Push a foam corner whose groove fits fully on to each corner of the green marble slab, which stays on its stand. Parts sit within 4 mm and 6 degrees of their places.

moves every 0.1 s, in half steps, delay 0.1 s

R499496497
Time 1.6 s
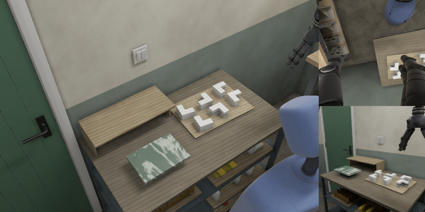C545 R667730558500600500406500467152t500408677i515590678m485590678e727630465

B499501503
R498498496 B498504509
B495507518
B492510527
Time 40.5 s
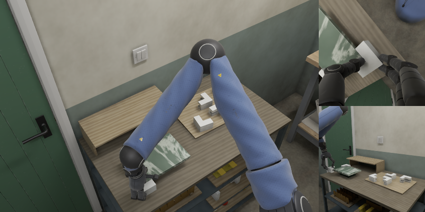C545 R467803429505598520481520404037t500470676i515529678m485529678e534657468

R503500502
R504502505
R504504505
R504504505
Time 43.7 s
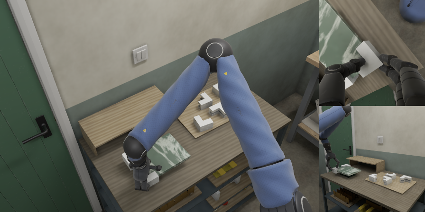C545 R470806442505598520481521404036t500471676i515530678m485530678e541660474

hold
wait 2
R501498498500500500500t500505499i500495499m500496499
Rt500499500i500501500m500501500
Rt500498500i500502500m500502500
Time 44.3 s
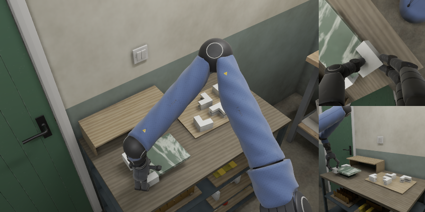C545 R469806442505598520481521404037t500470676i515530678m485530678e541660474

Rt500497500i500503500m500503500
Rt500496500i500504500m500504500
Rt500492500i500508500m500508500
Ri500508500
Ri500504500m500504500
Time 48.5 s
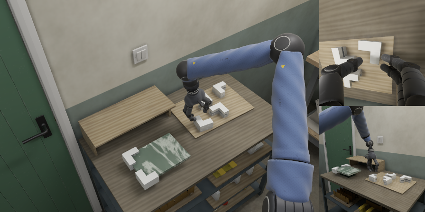C545 R538799539521597510410523463050t500463676i515535678m485536678e606664484

R503538499
R503538499
R502528497
R502518497
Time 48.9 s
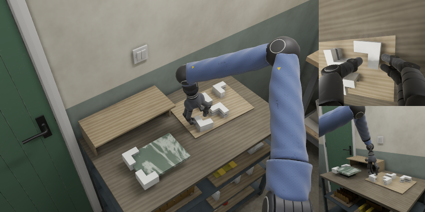C545 R538808539521597508410523463050t500463676i515535678m485536678e604670487

R500506496
hold
R501496498
Rt500505500i500494500m500494500
Rt500512500i500487500m500487500
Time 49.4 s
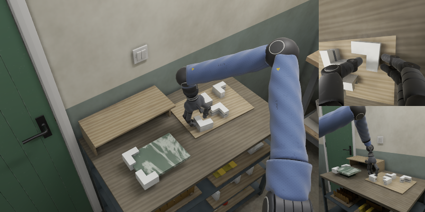C545 R538810539521597509410523463050t500463676i515535678m485536678e604672488

Ri500487500m500487500
Ri500498499m500493499
Rt500503499i500497499
Rt500507497i500494497m500495497
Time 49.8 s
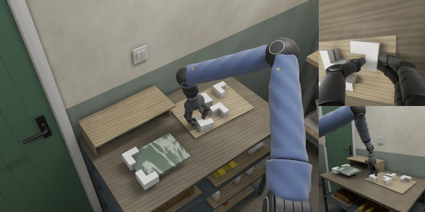C545 R538810539521597509410523463032t500471677i515526679m485526679e604672488

Rt500511496i500490497m500491497
hold
Rt500511497i500490498m500491498
hold
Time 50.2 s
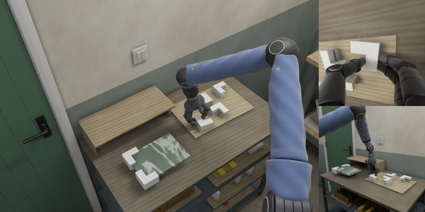C545 R538810539521597509410523463030t500473676i515526678m485526678e604672488

Ri500491498
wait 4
R502496497
hold
hold
R502492497
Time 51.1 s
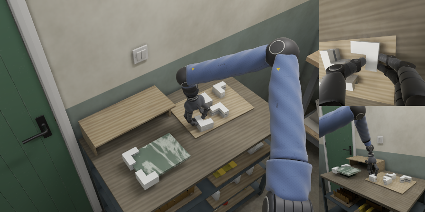C545 R538810539521597509410523463030t500473676i515525678m485525678e604671488

R502472497
R501454498502498501500
R499458497502486501500e498474487
R500472496500474500500
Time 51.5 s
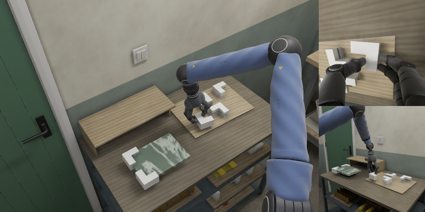C545 R538804539520597510411523461030t500473676i515525678m485525678e605668486

R499480494498466499500
R497484493498464499500
R494486491500462500500
R492484490502462501500
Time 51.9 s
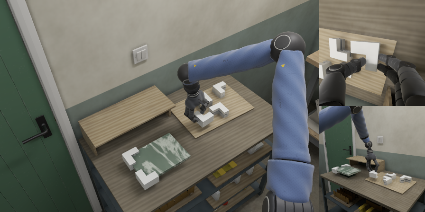C545 R537801538518597514424523440030t500473676i515525678m485525678e606662483

R490484489499464502500
R492488490499464502500
R490490489499462502500
R490490489500462500500
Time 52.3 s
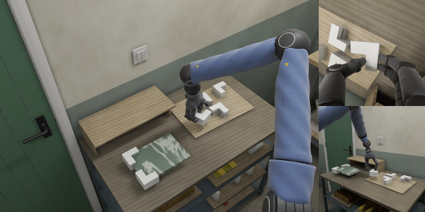C545 R534798536513597519447523418030t500473676i515525678m485525678e608657480

R488490488500464500500
R488492488500464500500e501490494
R490492489501462503500e502490492
R490494489499464502500e506494494
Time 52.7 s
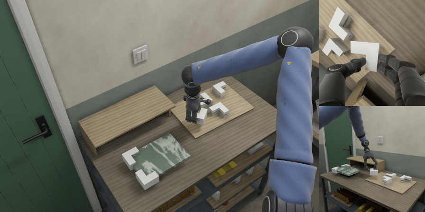C545 R531797534507597522472523407030t500473676i515525678m485525678e609653477

R490494489499464502500e507500497
R488494488500462500500
R488494488500462500500
R488494488500464500500
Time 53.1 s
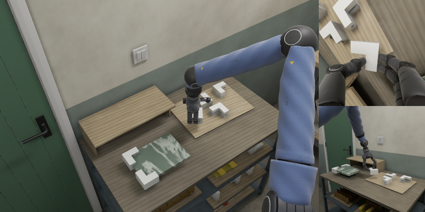C545 R529797533502597522496523403030t500473676i515525678m485525678e610652475

R490494489499464502500
R490494489499462502500
R490496489501462503500
R488496488502464501500
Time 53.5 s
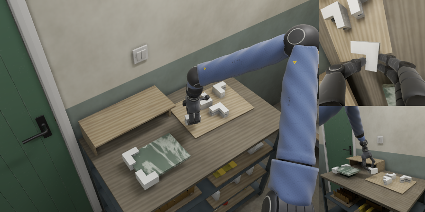C545 R526796531494597522527522406030t500473676i515525678m485525678e613650474

R487496490500464500500
R487496490500464500500
R487496490499464502500
R490496489499462502500
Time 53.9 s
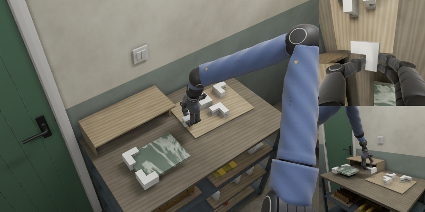C545 R523796529490597520549522415030t500473676i515525678m485525678e613649473

R490496489500462500500
R488496488500464500500e490498501
R487496490500464500500
R487496490500464500500
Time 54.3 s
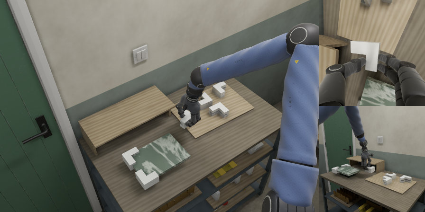C545 R520796527485598516570522433030t500473676i515525678m485525678e613648472

R490498489499462502500
R490498489499462502500
R489496491499464502500
R487496490500464500500
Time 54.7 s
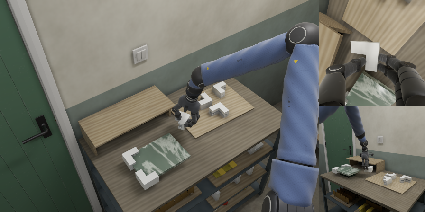C545 R517796525481598511588522458030t500473676i515525678m485525678e612647471

R486496489502462501500
R487496490502462501500
R490496489500464500500
R488496488499464502500
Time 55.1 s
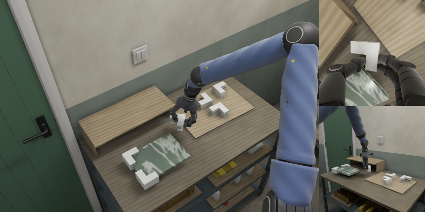C545 R514796523479598506596522485030t500473676i515525678m485525678e609646471

R487496490499464502500
R488496493500464500500
R489496491500462500500
R488498488500462500500
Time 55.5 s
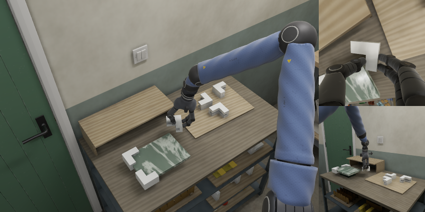C545 R511796521478598499597522513030t500473676i515525678m485525678e605645471

R487496490500464500500e466498502
R487496490500464500500
R487496490499464502500
R490498489499464502500
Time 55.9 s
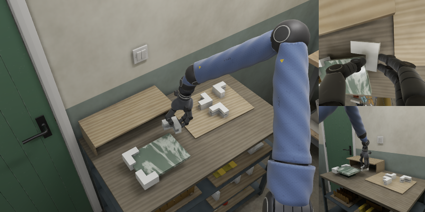C545 R507796519480598493590521539030t500473676i515525678m485525678e598643471

R492506490502470501500
R493514493502478501500
R498524496500488500500
R501528498
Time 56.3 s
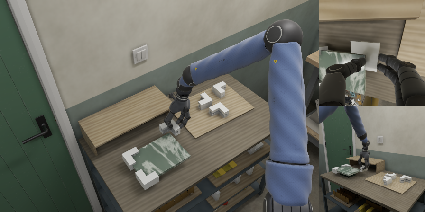C545 R506799518481598490582521554030t500473676i515525678m485525678e594643471

R501518498
R502504497
hold
hold
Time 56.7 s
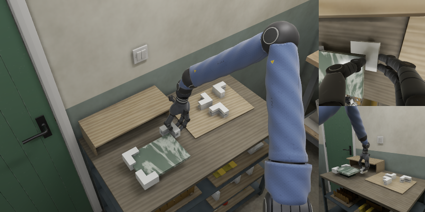C545 R506803518481598490581521554030t500473676i515525678m485525678e593646473

hold
R499498494
R499500490
R500500488499500502500
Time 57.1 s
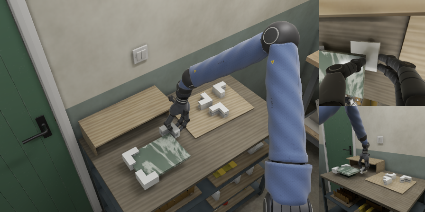C545 R505803517481598490581521554030t500473676i515525678m485525678e593646473

R499500490
R499500490
R500500488501500503500
R499498486
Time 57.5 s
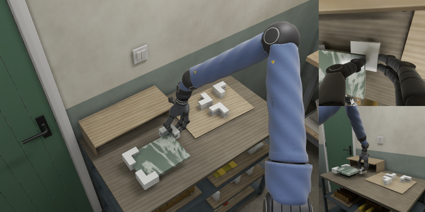C545 R505804515480597490581523554030t500473676i515525678m485525678e594647474

R499496486
R498496487
R498496487
R500496488
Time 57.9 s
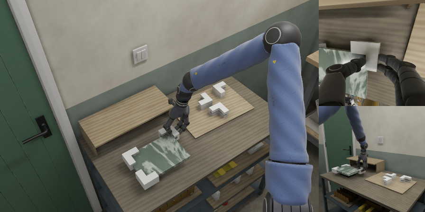C545 R504804513479597490581523554030t500473676i515525678m485525678e595646473

R501496487
R499496486
R499496486
R499496486
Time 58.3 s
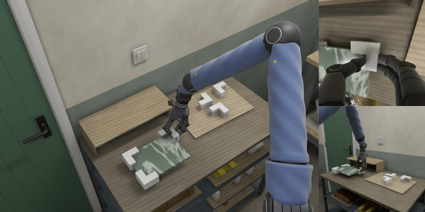C545 R504804510479597490581523554030t500473676i515525678m485525678e595646473

R498496487
R498496487
R500496488
R501496487
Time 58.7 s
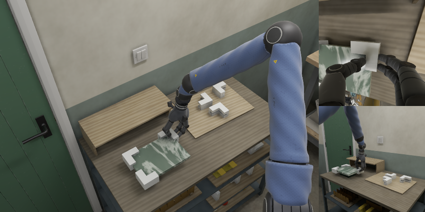C545 R503804508479597490581523554030t500473676i515525678m485525678e595645473

R499496486
R499496486
R498496487
R499496490
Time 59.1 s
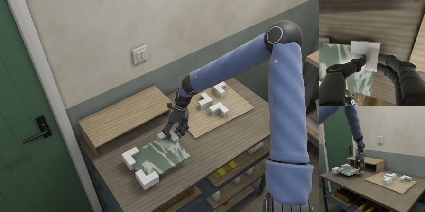C545 R503804506479597490581523554030t500474676i515526678m485526678e595645472

hold
hold
R502496497500500500500
hold
hold
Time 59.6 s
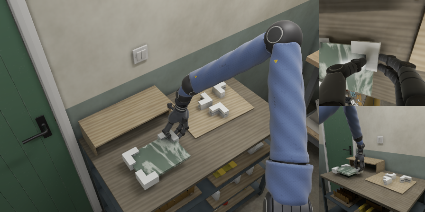C545 R503804506480597490581522554029t500474676i515526678m485526678e595645472

hold
R501496498
R501496498500500500500
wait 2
Rt500507498i500493498m500493498
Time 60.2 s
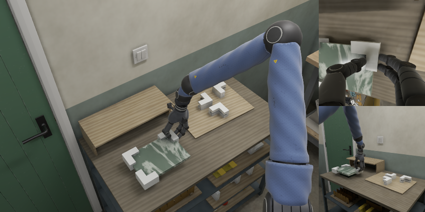C545 R503804506480598490581522554030t500474676i515526678m485526678e594645472

Rt500502499i500498499m500498499
Rt500499500i500501500m500501500
Rt500498500i500502500m500502500
Rt500497500i500503500m500503500
Rt500496500i500505500m500505500
Rt500492500i500508500m500508500
Rm500506500
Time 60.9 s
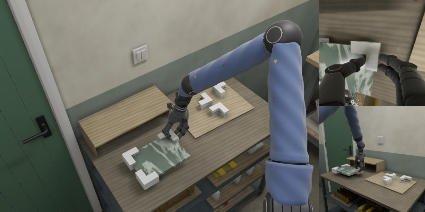C545 R503804506480597490581522554039t500469676i515530678m485531678e595645472

Ri500504500
hold
R502492497
R501472494
